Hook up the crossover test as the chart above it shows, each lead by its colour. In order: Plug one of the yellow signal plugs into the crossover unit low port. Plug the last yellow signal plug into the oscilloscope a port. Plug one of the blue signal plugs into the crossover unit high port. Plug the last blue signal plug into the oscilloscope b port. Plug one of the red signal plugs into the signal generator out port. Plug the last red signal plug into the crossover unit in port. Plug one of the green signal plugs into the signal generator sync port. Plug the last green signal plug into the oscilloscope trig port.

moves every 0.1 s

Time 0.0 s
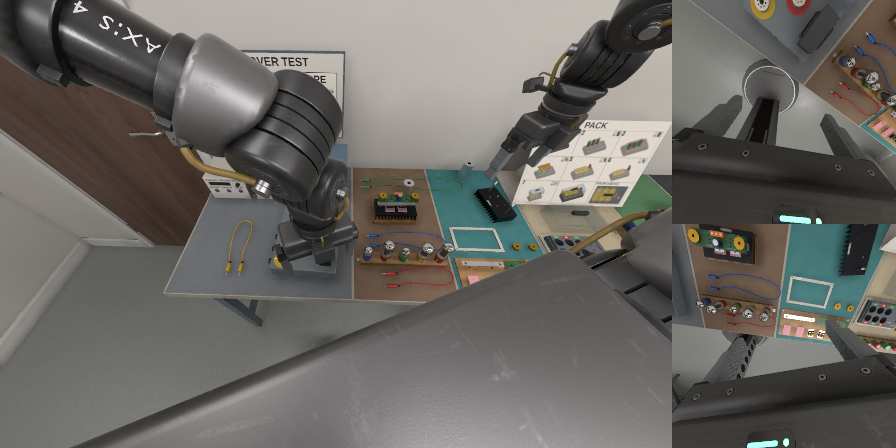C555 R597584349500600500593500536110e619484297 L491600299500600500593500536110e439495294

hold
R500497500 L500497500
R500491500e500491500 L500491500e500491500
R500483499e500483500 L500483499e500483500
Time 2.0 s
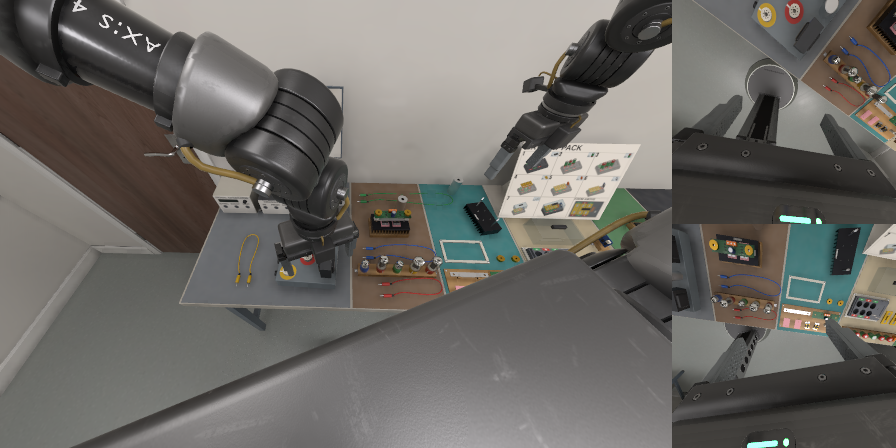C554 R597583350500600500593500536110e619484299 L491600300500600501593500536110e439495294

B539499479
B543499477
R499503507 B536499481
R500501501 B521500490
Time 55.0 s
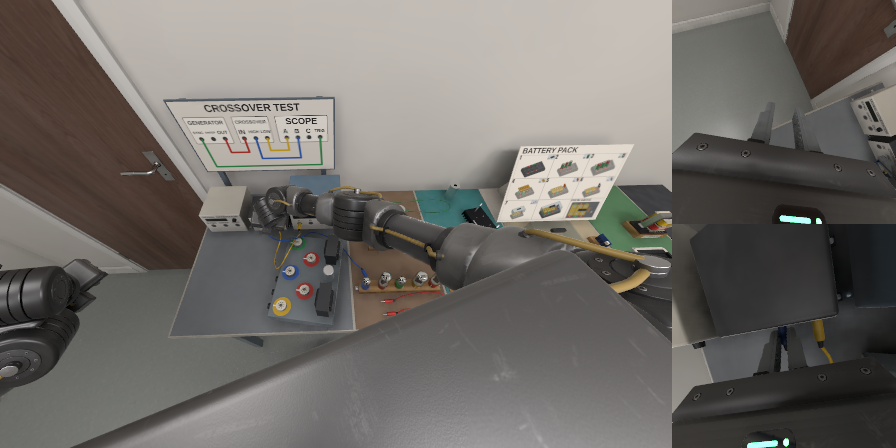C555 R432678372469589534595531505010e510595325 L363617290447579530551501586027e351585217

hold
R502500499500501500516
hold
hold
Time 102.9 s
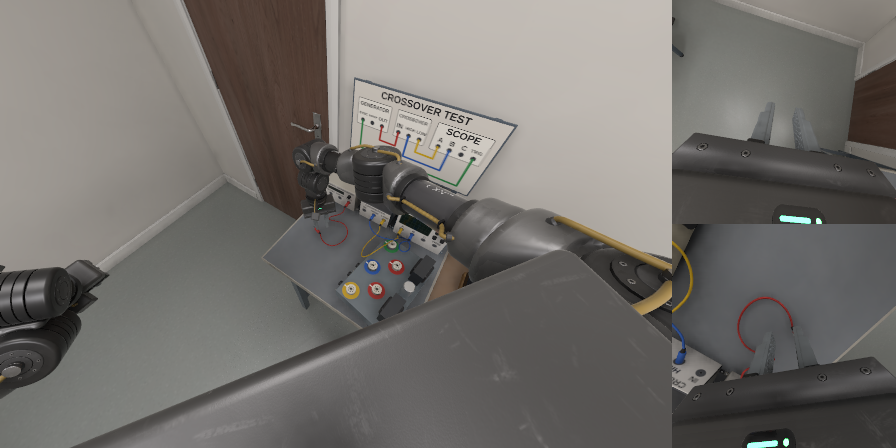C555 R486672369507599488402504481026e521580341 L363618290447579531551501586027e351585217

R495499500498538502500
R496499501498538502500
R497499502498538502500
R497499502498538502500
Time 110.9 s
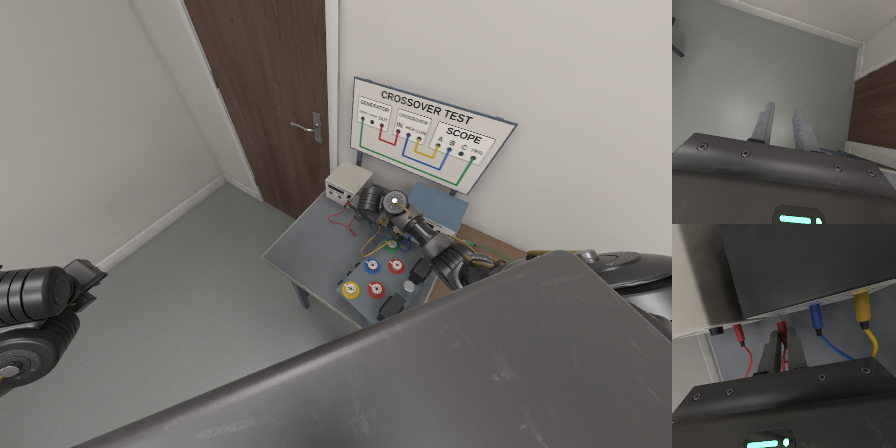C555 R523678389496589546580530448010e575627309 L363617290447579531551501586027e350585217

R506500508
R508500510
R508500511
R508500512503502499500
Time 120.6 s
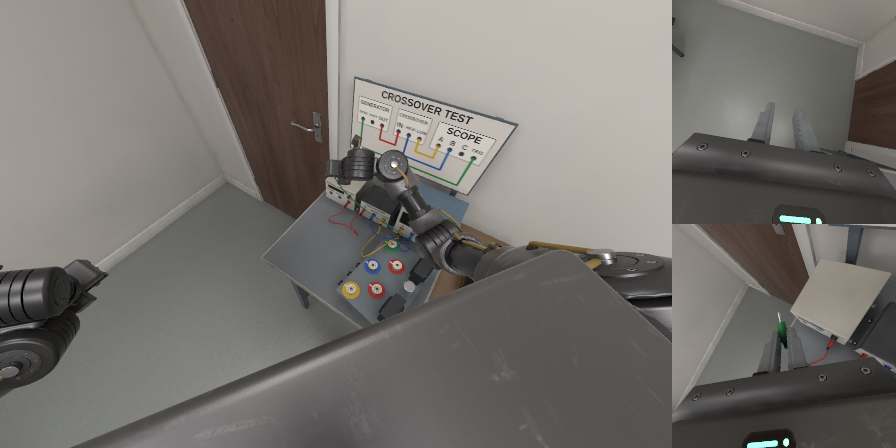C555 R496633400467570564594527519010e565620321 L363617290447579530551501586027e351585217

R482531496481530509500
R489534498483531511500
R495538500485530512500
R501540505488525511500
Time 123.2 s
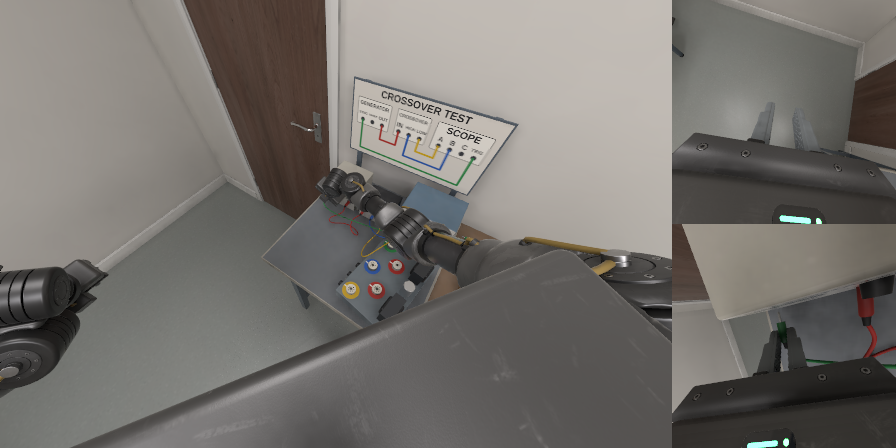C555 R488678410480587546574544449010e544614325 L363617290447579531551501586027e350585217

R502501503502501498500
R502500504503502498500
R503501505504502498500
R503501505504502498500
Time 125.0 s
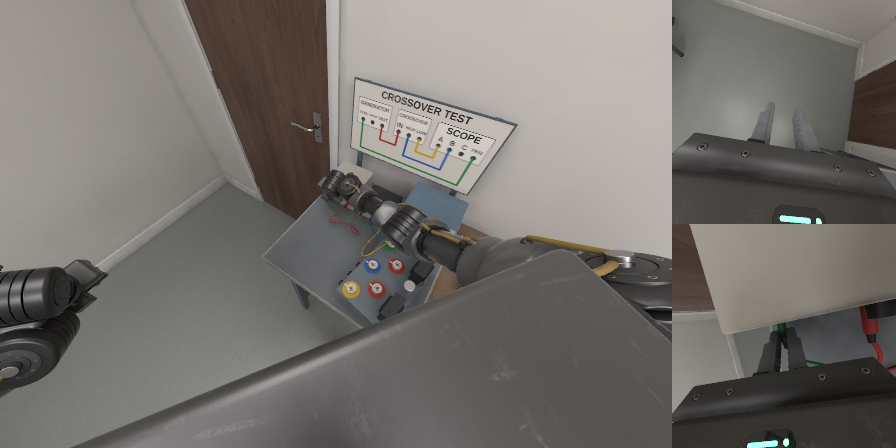C554 R490679416486584553575543450010e543613328 L363617290447579531551501586027e351585218

hold
R505500507500501500500
R503500503499500501500
R501500500499500501500
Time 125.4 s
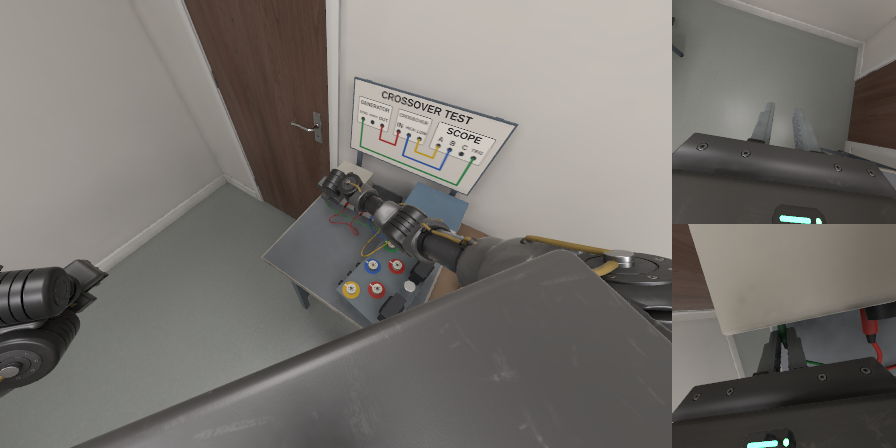C555 R490678415485584552575544450010e544613327 L363618290447579531551501586027e351585217

R500500498
R500500498
R499500498
hold
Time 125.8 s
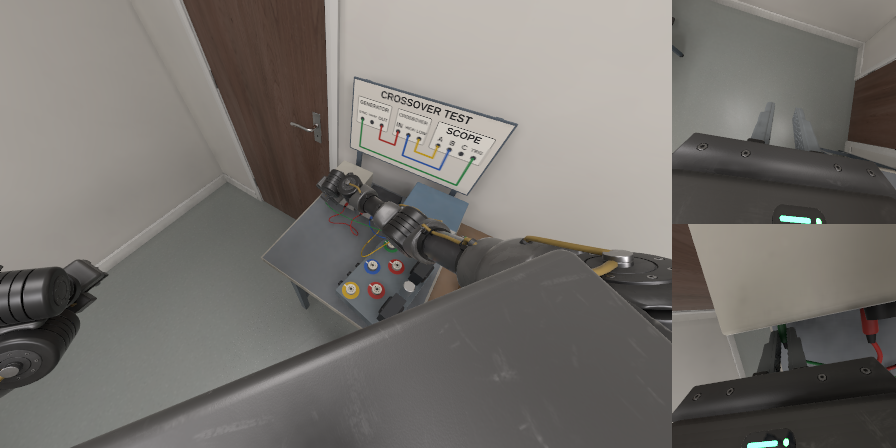C555 R490678414485584552575544450010e544613326 L363617290447579531551501586027e350585217

L500500499
R499500498500500500516
hold
hold
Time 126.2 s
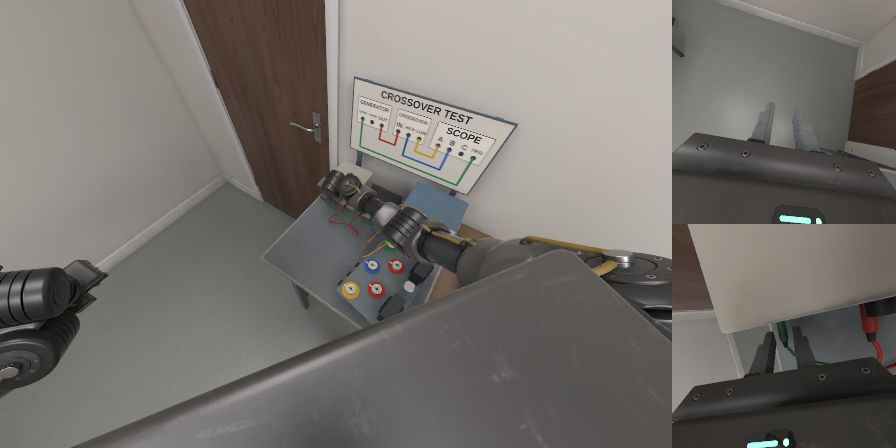C555 R489678414485584552575544450026e543614326 L363617289447579531551501586027e350585217

hold
R501498499 L500499501
R501488495
R503475490501498499500e518509495
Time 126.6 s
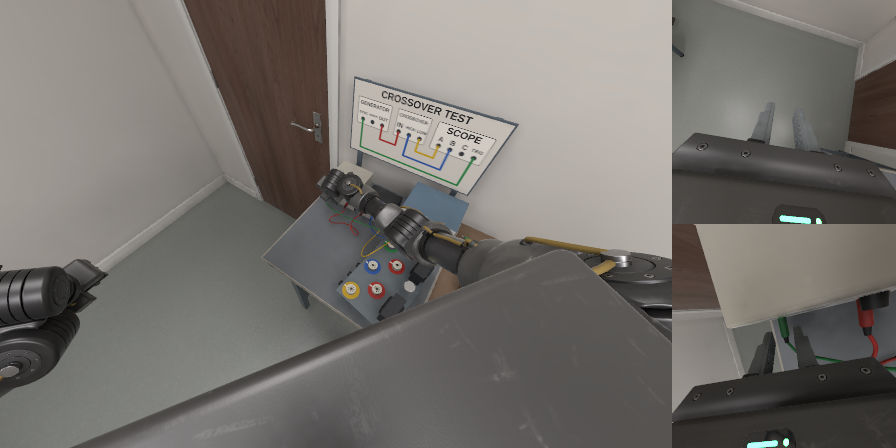C555 R489675412485584552575544450026e545615325 L363617290447579530551501586027e351585217

R512463482504494497500e533514490
R524456476507490494500 L501500499
R537458474510486493500
R546464475511484492500
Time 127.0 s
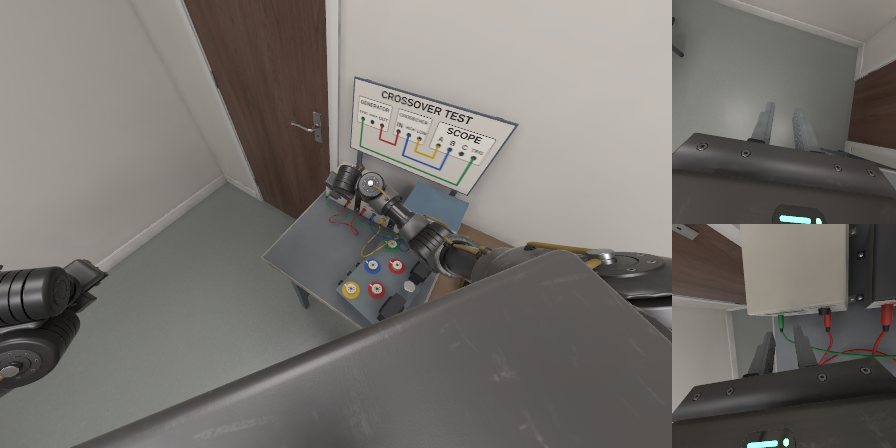C555 R501658403483579559585542468026e561621320 L363617290447579531551501586027e351585217

R552471476512484493500
R553475478512484494500e561503476
R555478478511484494500e564496477
R556479479510484495500e566490476
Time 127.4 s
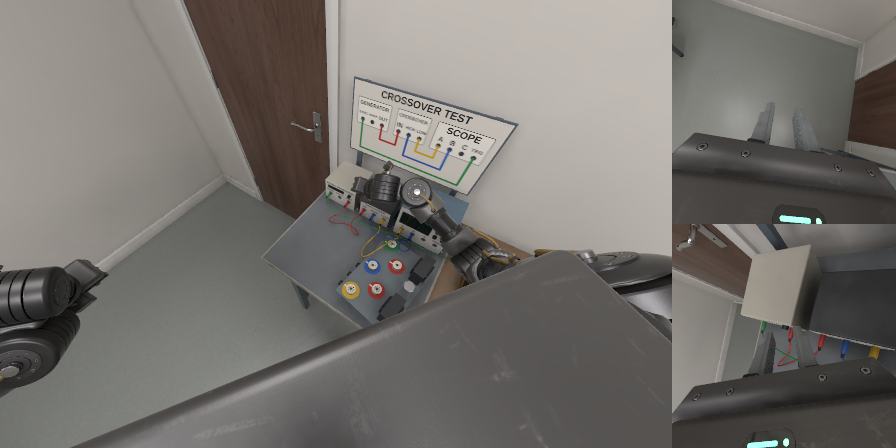C555 R522648394475570567593537495026e587623310 L363617290447579531551501586027e350585217

R557481478509485496500e567483474
R557482478508486497500e568475473
R558482478506487497500
R558483478503488498500
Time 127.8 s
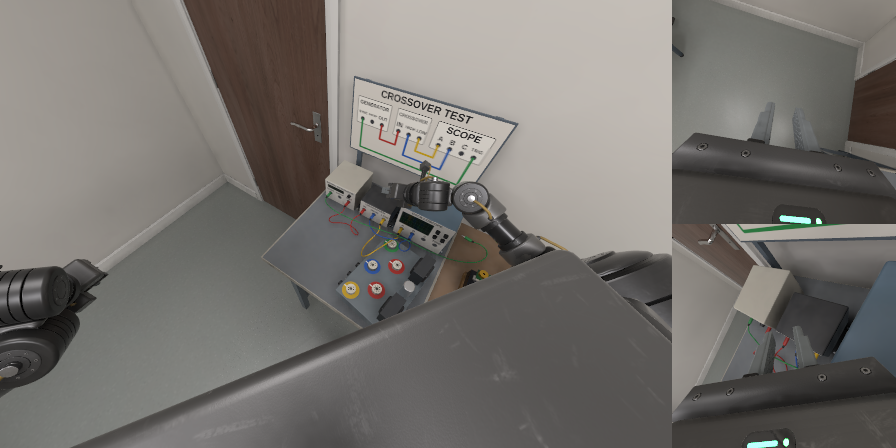C555 R546640385465565568593533516026e614614299 L363617290447579531551501586027e350585217

R559484478501489498500
R560487479499489498500
R561489479496489497500
R560493481494489495500
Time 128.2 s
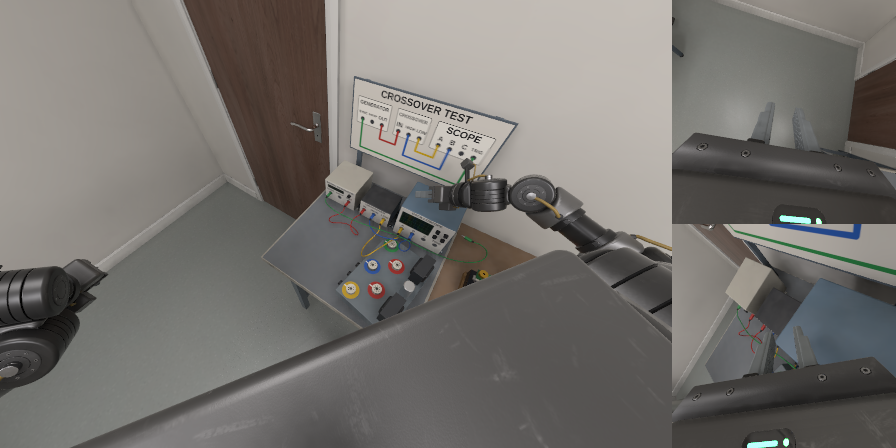C555 R571634376458568560591530530026e638593287 L363617290447579531551501586027e350585217

R560498483492488493500
R562503484491486492500
R561509486491484490500
R560516487492483488500
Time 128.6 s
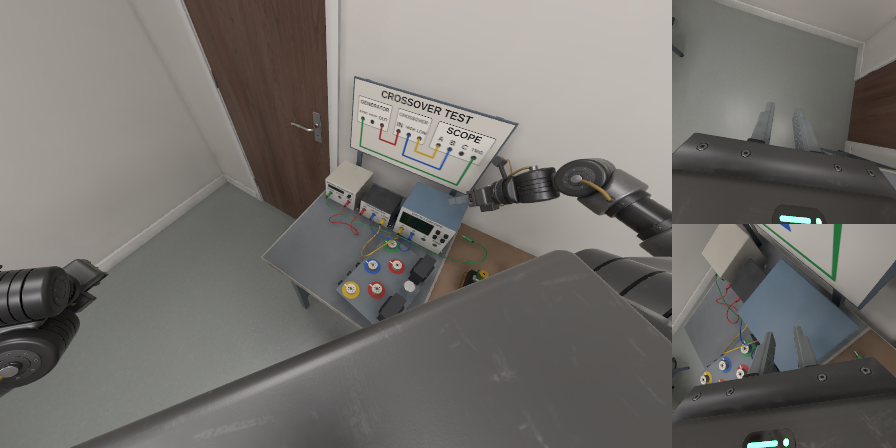C555 R596636370456579542586523546026e647576283 L363617290447579531551501586027e350585217

R557522490493482486500
R554527491494481485500
R542528494496484487500
R531526496498488490500
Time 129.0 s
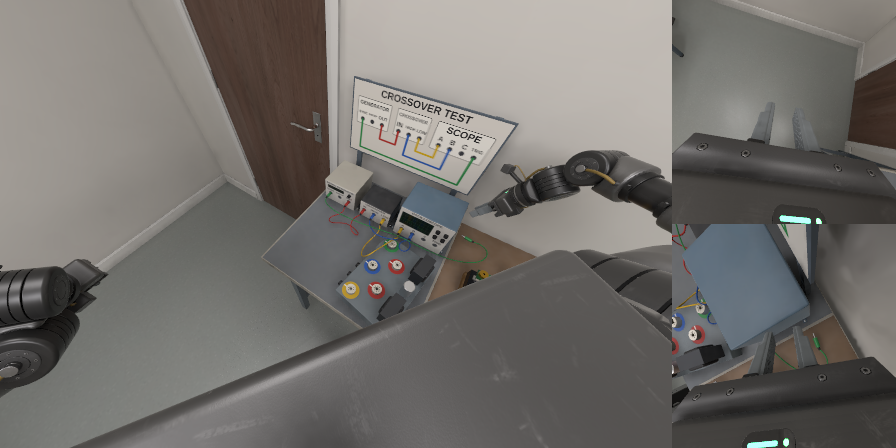C555 R615647367463589527575512565026e647564290 L363617290447579531551501586027e350585217

R524524497499490492500e497476522
R522523497499491492500e495482520
R519522497500493493500e496500513
R513522499501495495500
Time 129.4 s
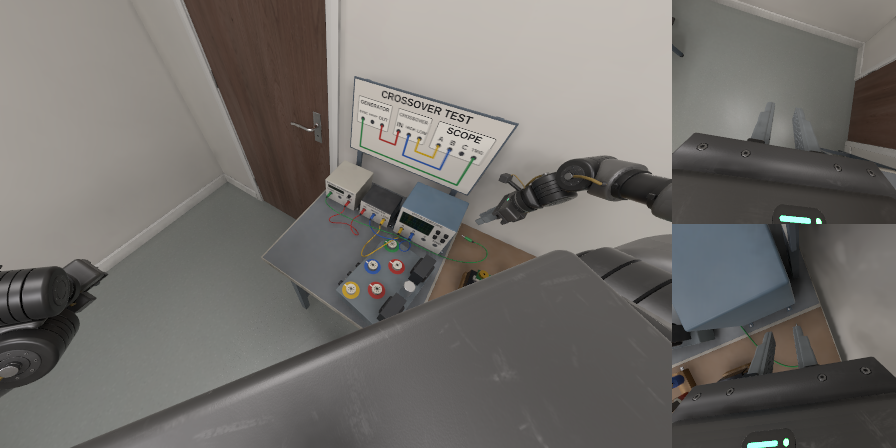C555 R624656366469592522568505573026e646559297 L363617290447579531551501586027e350584217

R511525497500495496500
R511524499500495496500
R510527499500495496500
R508535499500495496500
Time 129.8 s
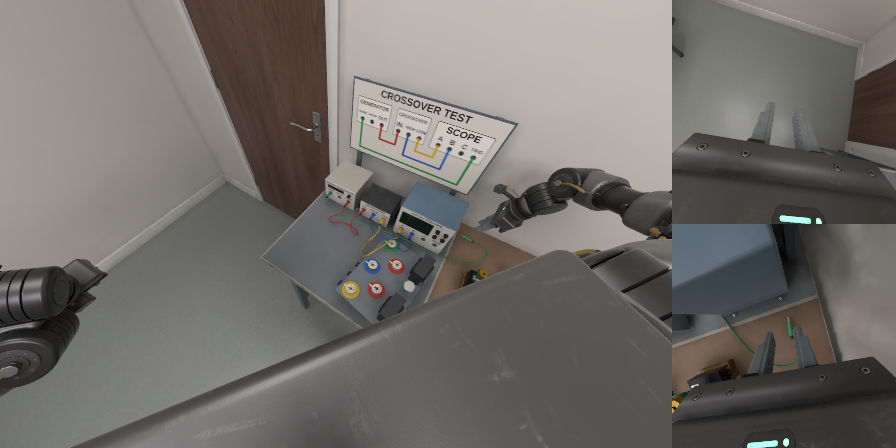C555 R628667366472594520562501578026e643570298 L363617290447579531551501586027e350584217

R506539499500496497500
R504533499
R502523499
R501512500
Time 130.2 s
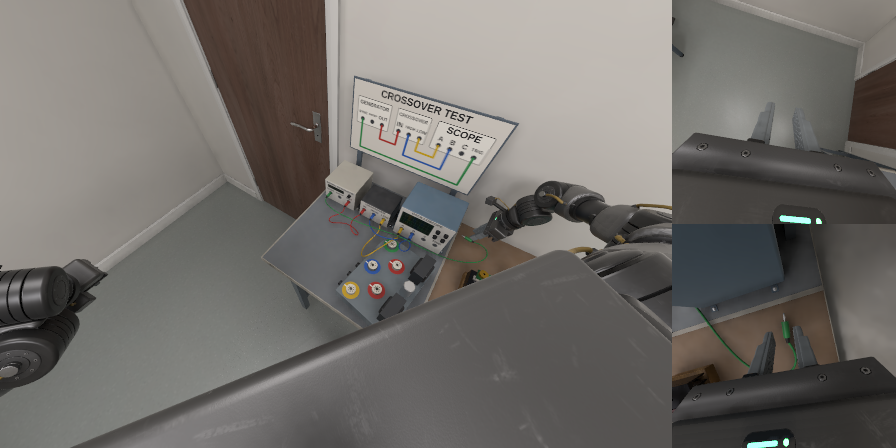C555 R630679365474594520560500580026e638581300 L363617290447579531551501586027e350584217

hold
hold
hold
hold
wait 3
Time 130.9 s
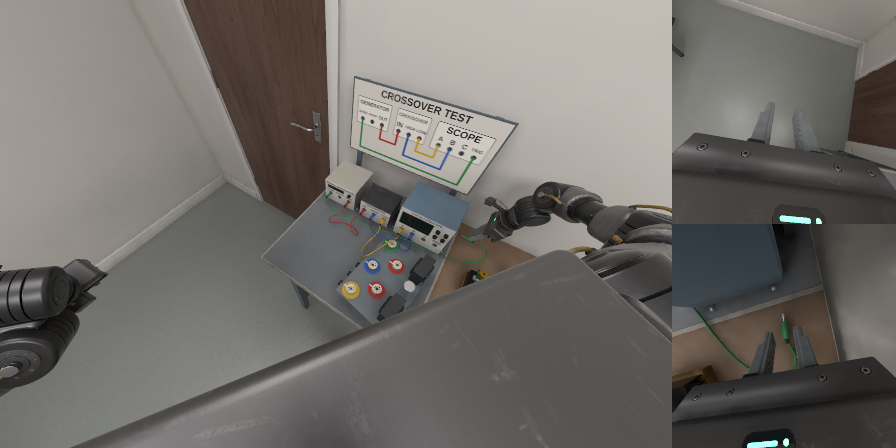C555 R630680366474595520560500580026e638582300 L363617290447579531551501586027e350584217

R501500500
hold
hold
R500509500500502500500
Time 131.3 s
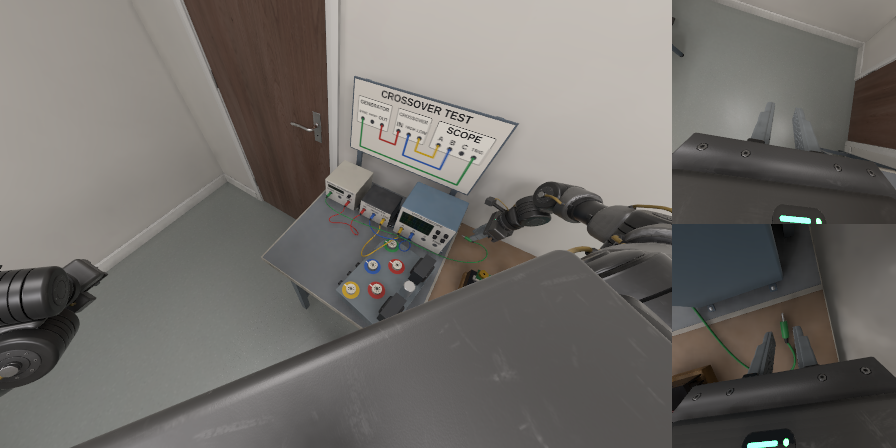C555 R630680366474595520560500580026e638582300 L363617290447579531551501586027e350584217

R500517500500504500500
R499519500500504500500
R500516501500503500500
R500511501
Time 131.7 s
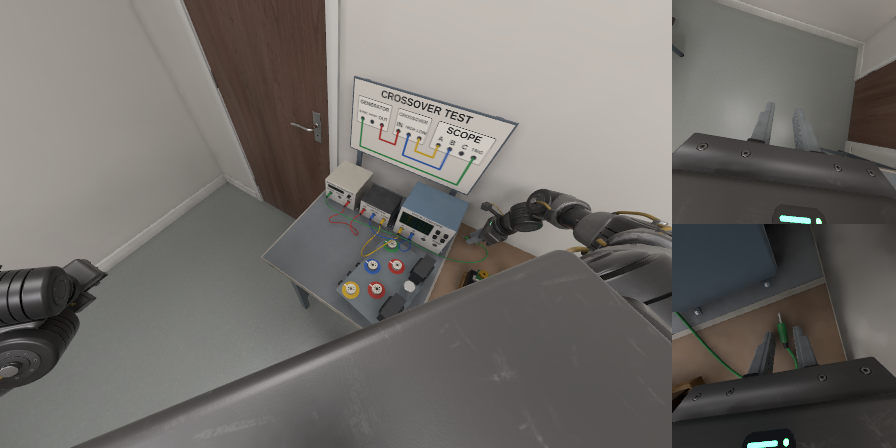C555 R630687366475595521564500577026e635587301 L363617290447579531551501586027e350584217

R500508500500501500474
hold
hold
hold
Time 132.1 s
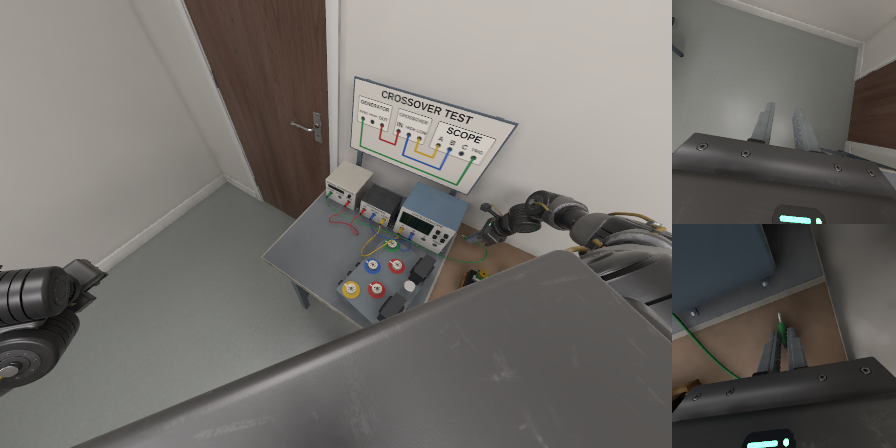C554 R631688367475594522565500576011e634588302 L363617290447579531551501586027e351585218

hold
hold
R499492498
R498479497499503501500
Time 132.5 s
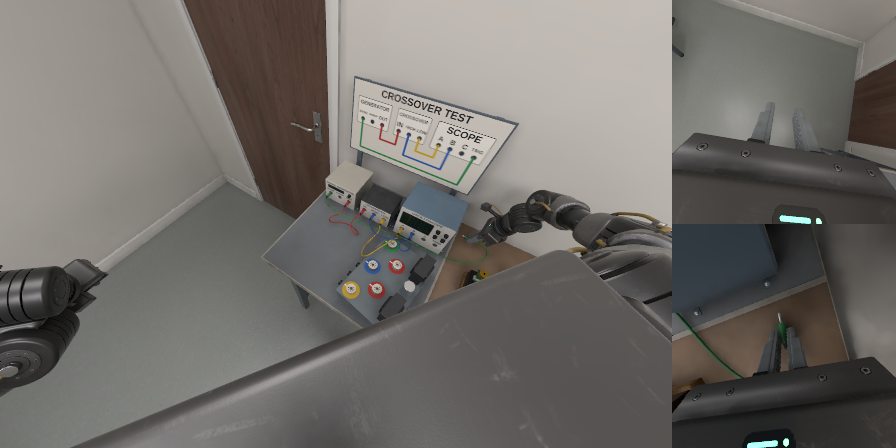C555 R630686366475595521565500576010e635587301 L363617290447579530551501586027e350584217

R497461494498508502500
R494453488497511503500
R492457487497512503500e521454488
R492470489497511504500e514456497 L499500499
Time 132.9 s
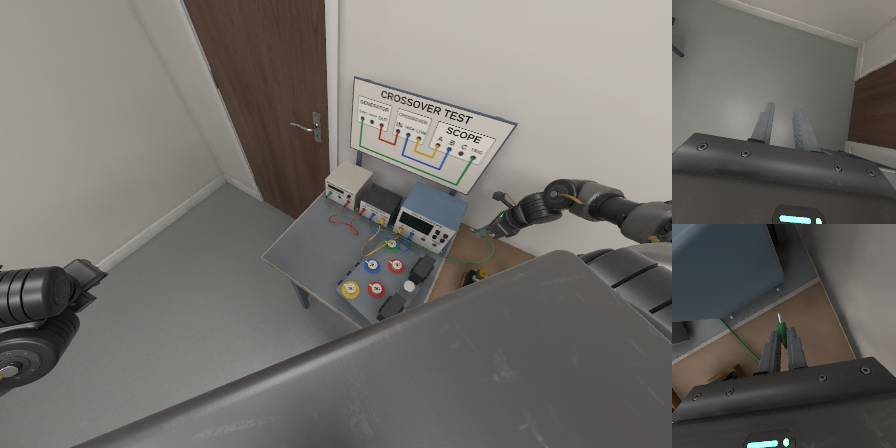C554 R628669362475595521576505564010e644572295 L363617290447579531551501586027e350585218

R494477491498510504500e509451506
R494478492498510503500
R489477490497511504500e489425535 Le500499500
R483476485497512506500e483434535
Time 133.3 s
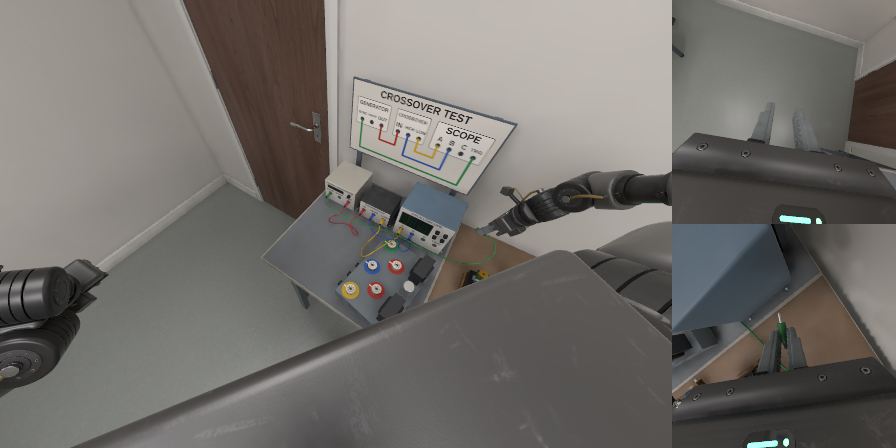C555 R624662358474594522583510554010e644547302 L363617290447579531551501586027e350585217

R485473483497514506500e487449518
R484470479497517506500e491457505
R480468474497521508500e492458499
R475469471497522509500
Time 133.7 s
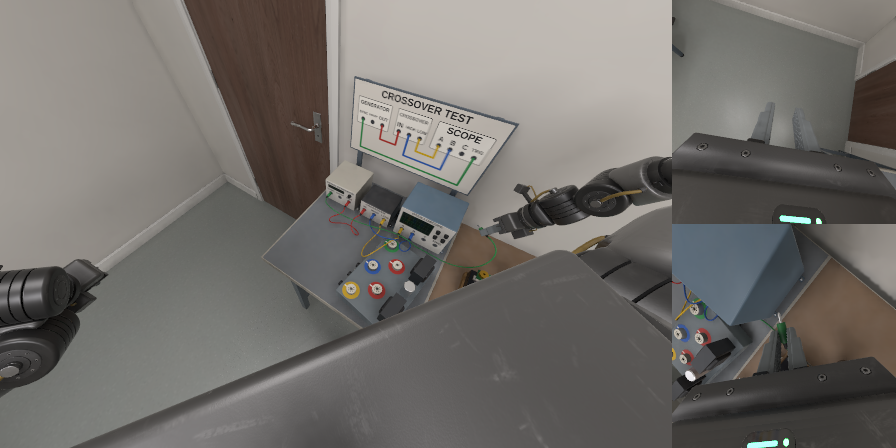C555 R618649349472593524593520532010e639527307 L363617290447579530551501586027e350584217

R471472470498523510500
R467480471499523510500
R466488473499524511500
R467499478500525511500
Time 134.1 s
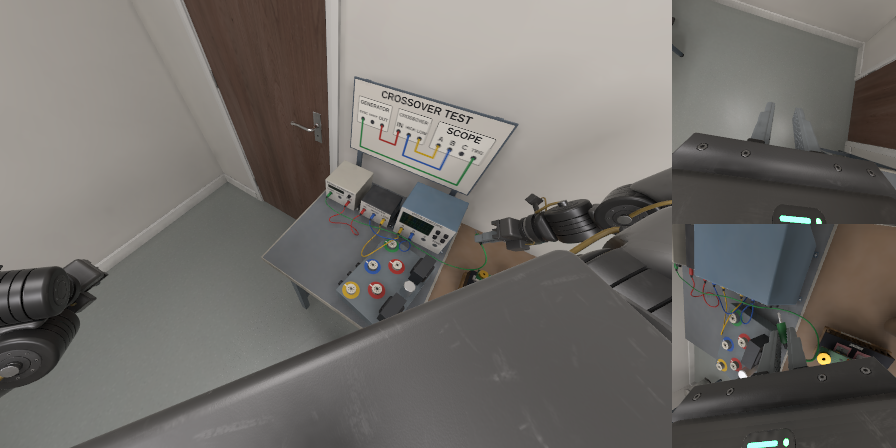C555 R605640338468589533594534499010e639518303 L363617290447579531551501586027e351584217

R469511484502527512500
R474522493503527511500
R479531499504526511500
R486535505504522509500
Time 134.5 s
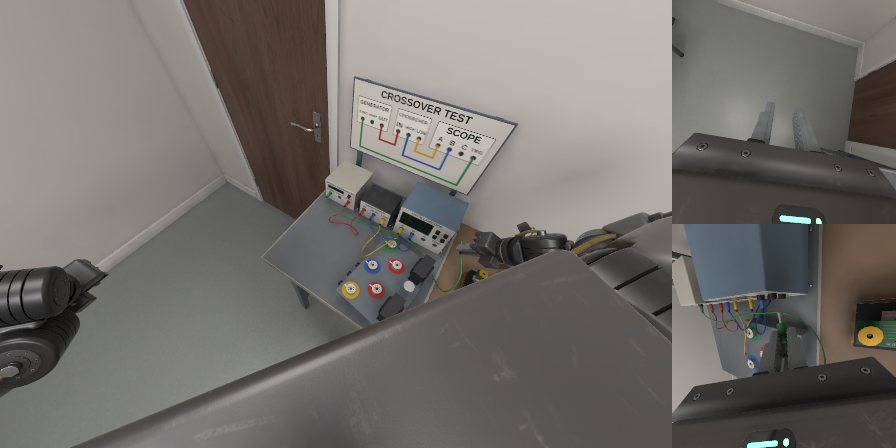C555 R593650333470582549578551463010e645535299 L363617290447579531551501586027e350584217

R492536509504517506500
R497530510503511504500
R501523509502506502500
R503513506
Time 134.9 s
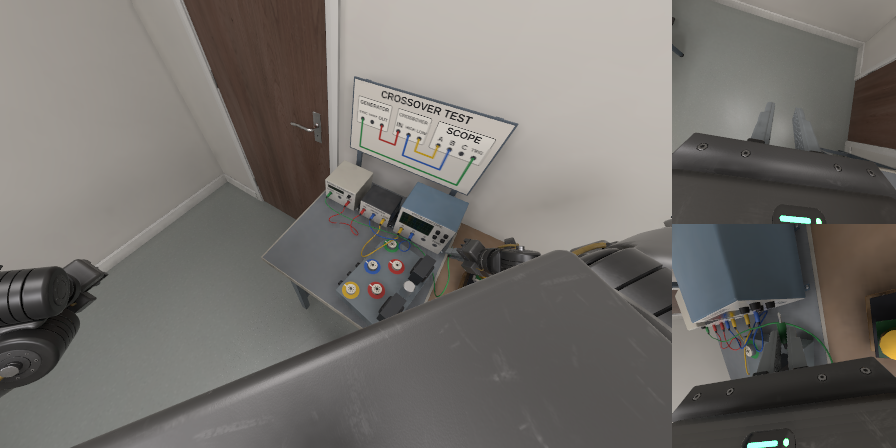C555 R592662337473578556569556455010e647554296 L363617290447579531551501586027e350584217

R501505503500501500500
hold
hold
R496507503499499501500
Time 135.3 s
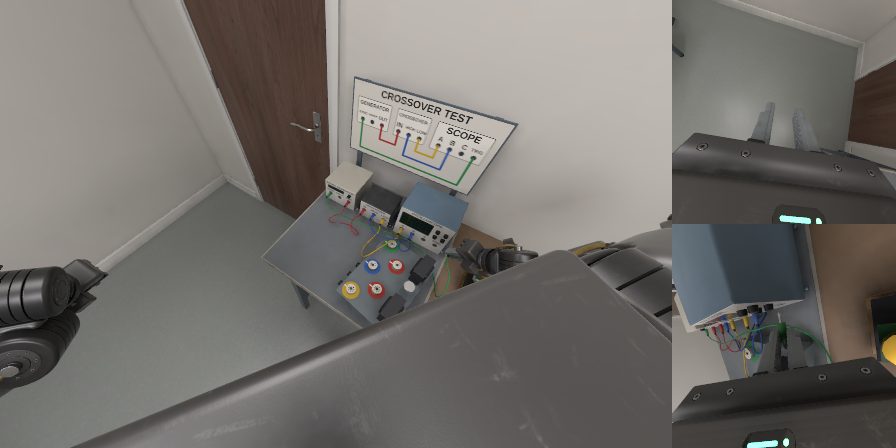C555 R592662338474578556569556454010e647556295 L363617290447579531551501586027e350584217

R492516508497499502500
R489523512495498502500
R489525513495497502500
R489524513497498502500
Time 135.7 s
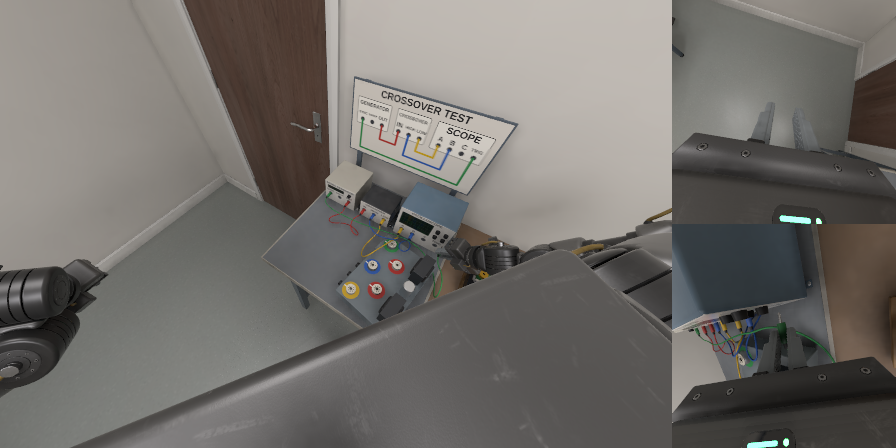C555 R587672343469580551569556453010e646564295 L363617290447579531551501586027e350584217

R490521511
R493515508
R496509506
R499504504
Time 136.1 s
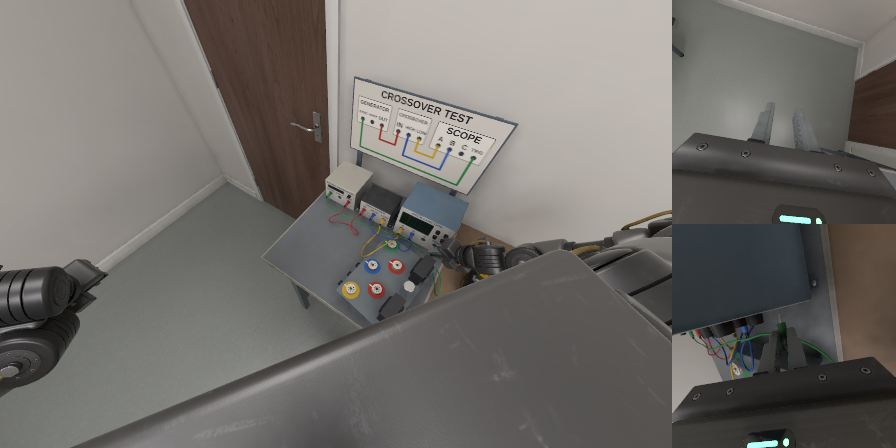C555 R585678346469581550569556453010e644572295 L363617290447579531551501586027e350584217

R500502503501501499500
R502501503503502498500
R503501504503502498500
R503501505503503498500
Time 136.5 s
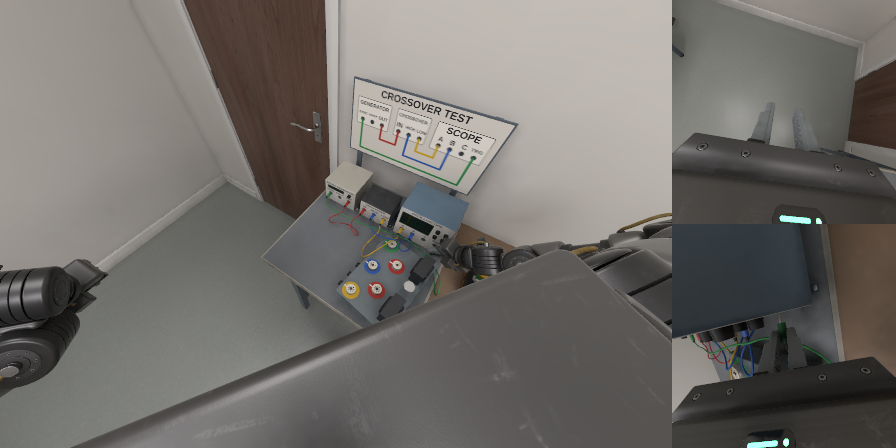C555 R585678347472580553569556453010e643574295 L363617290447579531551501586027e350584217

R503501506503503498500
R504501505503502498500
hold
hold
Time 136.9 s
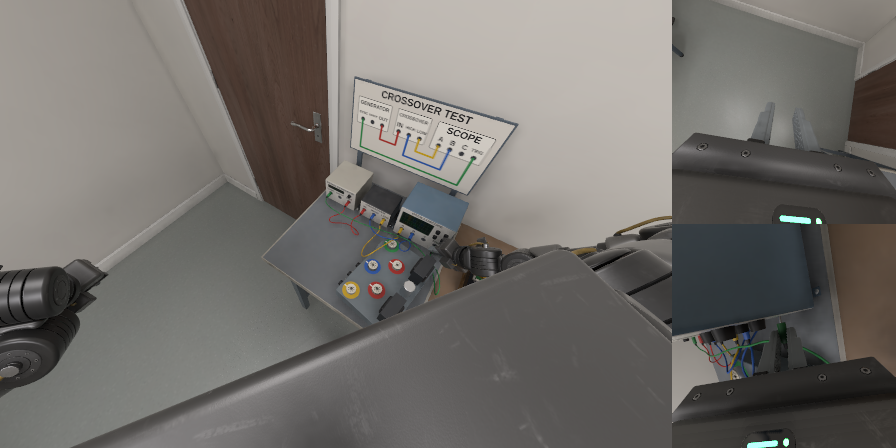C555 R586678348474578556569556454010e643575294 L363617290447579531551501586027e351584217

hold
hold
R505501506
R507500509
R509500512
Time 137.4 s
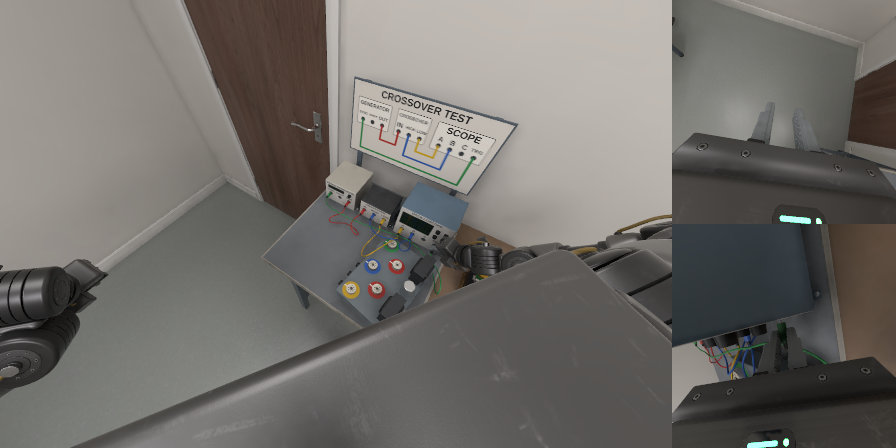C554 R587678350473579556569556454010e643575295 L363617290447579531551501586027e351585218

R510500514
R510501514502503498500
R508501512504504497500
R508501512
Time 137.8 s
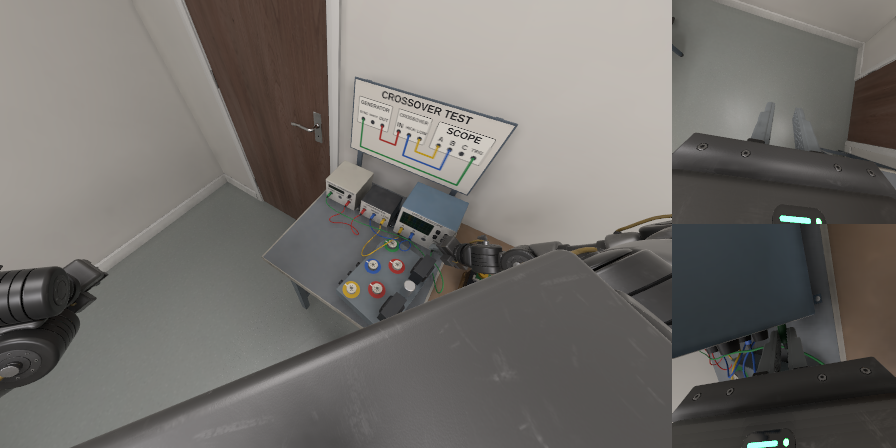C554 R588678351475578557569556454010e644575296 L363617290448579531551501586027e351585218

hold
hold
R506501507501501499500
R503500503500500500500
R501500500
